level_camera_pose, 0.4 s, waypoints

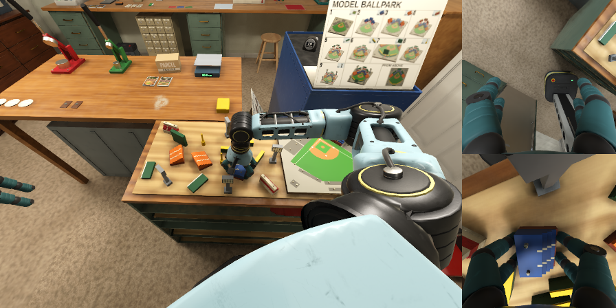R 30 556 347, 0 100 0, -94 0 35, 51, tips 18 -35 131, 19 32 131, -19 32 131, -19 -35 131. L -479 332 113, 0 100 0, 85 0 53, 112, tips 19 66 131, 19 -66 131, -19 -66 131, -19 66 131. Base. Head -32 53. Camera 580, 0 80 61, 100 0 0
R507639337500600500406500535051t500500500i500500500m500500500r500500500 L380583278500600500585500553112t500500500i500500500m500500500r500500500 B500500500 E500500

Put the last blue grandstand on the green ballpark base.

R508627338500600500416500554036t500510499i500482496m500483496r500516497
